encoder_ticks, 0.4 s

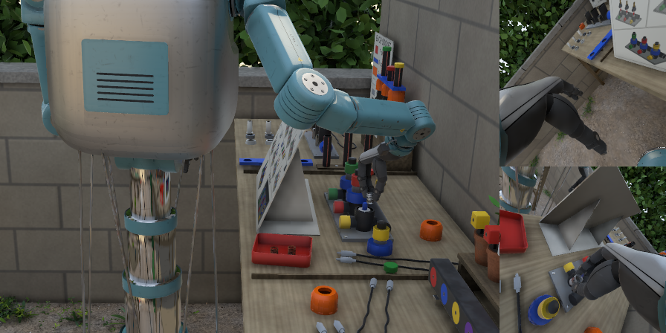R joints -51 19 60 94 90 -83 -97, 32 -518 127, 0 0 -100, 80 61 0, 9, tips 15 32 124, 21 59 126, 4 51 124. L joints 5 4 -65 101 -28 -84 65, 282 -35 94, 0 0 -100, -100 0 0, 96, tips 15 12 123, 21 -106 124, 4 -106 125. Torso joints 520. Base. Camera -1495 -416 670, 94 11 -31, 13 -99 2
1471,2259,2733,3119,3069,1108,940,9,15,32,124,21,59,126,4,51,124,2111,2091,1305,3202,1729,1092,2789,96,15,12,123,21,-106,124,4,-106,125,520,0,0,2048

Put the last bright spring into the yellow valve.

1544,2374,2624,3091,3044,1068,888,0,17,42,121,20,49,123,4,51,124,2110,2092,1304,3203,1729,1092,2789,96,15,12,123,21,-106,124,4,-106,125,520,0,0,2048
